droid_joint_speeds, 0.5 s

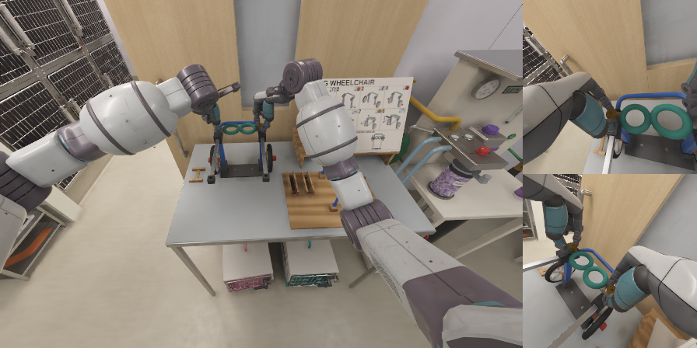R joints 54 13 -21 96 38 -91 7, 764 -36 1123, -3 17 -99, 88 47 6, 7, tips 21 38 153, 24 76 154, 9 54 88. L joints 79 40 -68 106 36 -91 89, 760 136 1123, 15 -13 -98, -88 -48 -7, 7, tips 23 -40 152, 27 -80 155, 8 -54 88. Torso joints 556. Head -3 47. Camera 125 -4 1536, 68 -3 -73, -5 -100 0

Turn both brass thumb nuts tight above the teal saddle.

[-0.04, 0.00, -0.14, 0.17, -0.50, -0.07, 0.74, 1.00, 0.000, 0.000, 0.000, 0.000, 0.000, 0.000, 0.000, 0.000, -0.012, 0.00, 0.16, 0.01, -0.03, 0.30, 0.54, -0.69, 1.00, 0.007, -0.003, -0.001, 0.001, 0.004, -0.001, 0.000, 0.000, -0.013, 0.001, 0.00, 0.00]
